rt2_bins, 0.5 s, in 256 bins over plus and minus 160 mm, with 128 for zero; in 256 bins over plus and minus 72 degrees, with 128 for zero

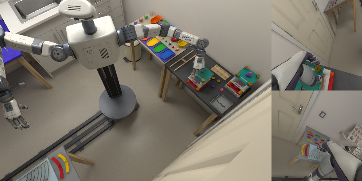R 390 -487 405, 0 0 -100, 100 0 0, 96, tips 15 -12 123, 21 106 124, 4 106 125, -13 107 122, -28 104 102. L 296 657 162, -2 -1 -100, -89 45 1, 33, tips 14 -23 124, 24 -71 125, 7 -71 125, -10 -41 60, -22 -41 54. Base. Camera 891 59 1276, -46 9 -88, 30 95 -6

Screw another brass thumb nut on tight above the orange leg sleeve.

0 128 128 128 128 128 128 0 128 128 128 128 128 128 128 128 128 128 128 128 128 128 128 127 128 128 129 128 224 169 128 127 128 128 129 129 128 129 128 128 128 130 128 128 131 128 128 128
